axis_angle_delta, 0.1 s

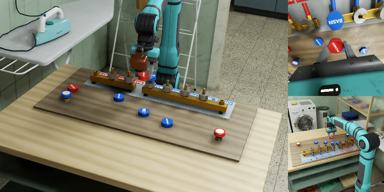R 637 167 144, 0 0 -100, -23 97 0, 46. Base. Camera 2171 1005 1004, -77 -42 -48, -50 86 6

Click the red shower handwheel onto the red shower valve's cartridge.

position: -1.2 -6.1 0.5; rotation: -0.01 0.00 1.00 26.1; gripper: 3.6
base: 0.0 0.0 0.0
